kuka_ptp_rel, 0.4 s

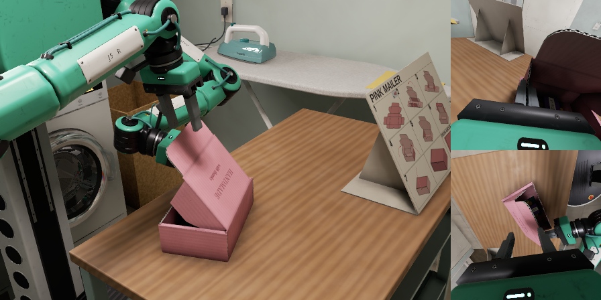R joints 82 34 -75 116 82 -93 -2, 514 -73 272, 13 14 -98, -99 13 -11, 50. L joints 49 22 -99 120 -30 -115 101, 492 64 123, 94 24 -24, 27 -96 7, 2. Torso joints 683. Base. Camera 987 -801 633, -42 79 -44, 89 45 -5

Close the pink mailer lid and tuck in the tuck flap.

R: PTP_REL {A1 1.87, A2 -6.84, A3 -2.59, A4 -8.88, A5 3.71, A6 -5.22, A7 -13.70}
L: GRIP(0.5)
